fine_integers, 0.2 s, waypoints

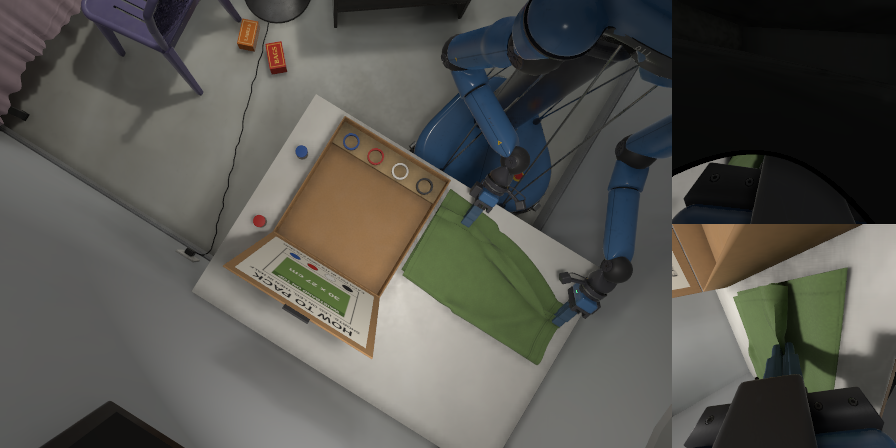R 385 -141 31, 78 -22 -59, -56 17 -81, 5. L 593 185 32, 77 -23 -59, 57 -17 81, 5. Base. Camera 566 -492 1445, -5 -1 -100, -27 96 0
38510,-14116,3147,-14341,19190,-9706,483,59284,18518,3207,18390,13738,6898,519,0,0,0

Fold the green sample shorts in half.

38174,-14003,2917,-14323,19146,-9755,0,59164,18575,3074,18347,13779,7049,204,7,1,-1
